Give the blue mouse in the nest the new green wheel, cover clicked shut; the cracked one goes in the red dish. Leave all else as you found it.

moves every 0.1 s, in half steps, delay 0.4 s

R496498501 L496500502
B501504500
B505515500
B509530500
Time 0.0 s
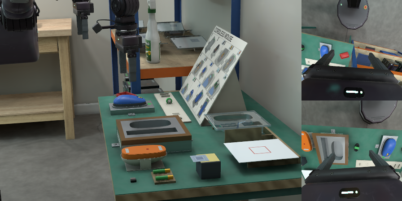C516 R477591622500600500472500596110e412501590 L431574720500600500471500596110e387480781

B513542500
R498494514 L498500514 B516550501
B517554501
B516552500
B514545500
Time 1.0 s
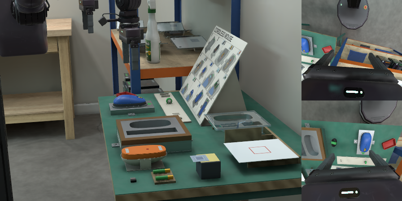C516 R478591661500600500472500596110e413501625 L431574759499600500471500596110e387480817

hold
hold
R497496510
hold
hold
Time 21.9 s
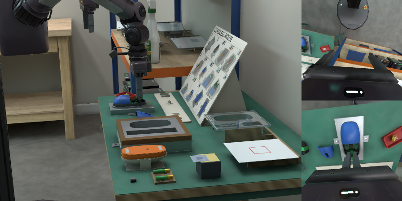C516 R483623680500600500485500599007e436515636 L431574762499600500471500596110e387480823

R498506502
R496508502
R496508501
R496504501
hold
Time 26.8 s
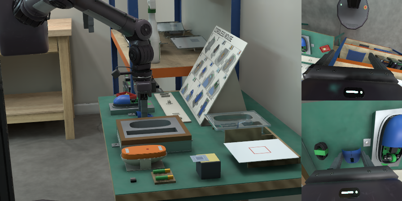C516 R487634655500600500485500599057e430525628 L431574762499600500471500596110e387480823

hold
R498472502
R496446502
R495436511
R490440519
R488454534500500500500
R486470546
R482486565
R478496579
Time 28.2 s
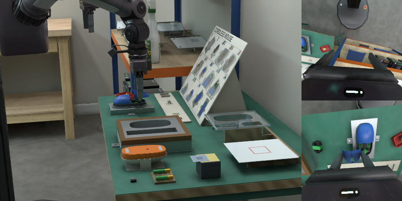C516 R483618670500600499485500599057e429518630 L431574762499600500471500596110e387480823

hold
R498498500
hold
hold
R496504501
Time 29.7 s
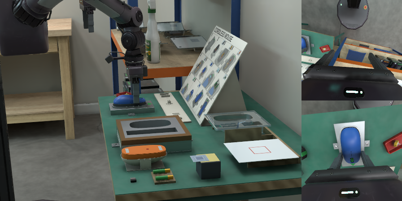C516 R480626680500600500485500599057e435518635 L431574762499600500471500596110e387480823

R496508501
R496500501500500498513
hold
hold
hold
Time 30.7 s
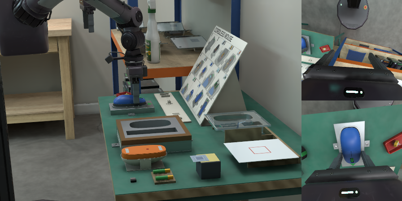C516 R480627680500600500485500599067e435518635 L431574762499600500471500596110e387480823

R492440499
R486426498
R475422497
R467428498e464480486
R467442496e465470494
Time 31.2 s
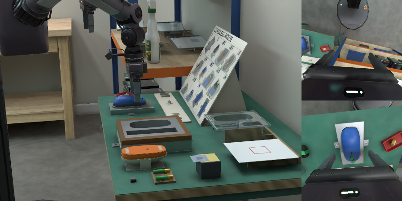C516 R479620680500600500485500599110e432516633 L431574762499600500471500596110e387480823

R473456495e470468502
R484476498e484480504
hold
hold
hold
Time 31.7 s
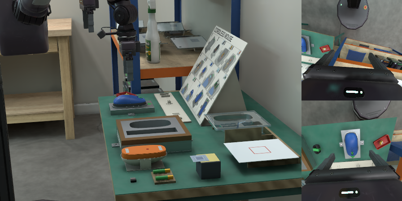C516 R473602679501600500485500599110e421510629 L431574762499600500471500596110e387480823

hold
hold
hold
hold
hold
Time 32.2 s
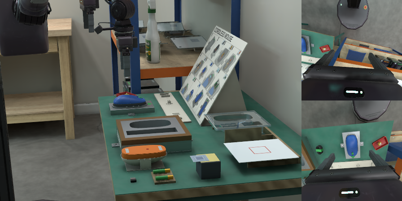C516 R472600679500600500485500599110e420510629 L432574762499600500471500596110e387480823

hold
hold
hold
hold
hold
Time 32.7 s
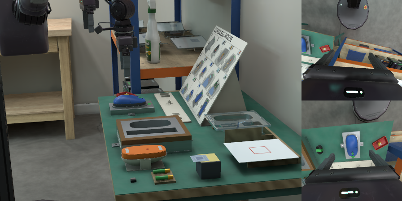C516 R472600679500600500485500599110e420510629 L431574762499600500471500596110e387480823

hold
hold
hold
hold
hold
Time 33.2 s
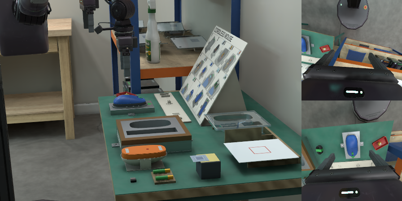C516 R472600679500600500485500599110e420510629 L431574762499600500471500596110e387480823

done
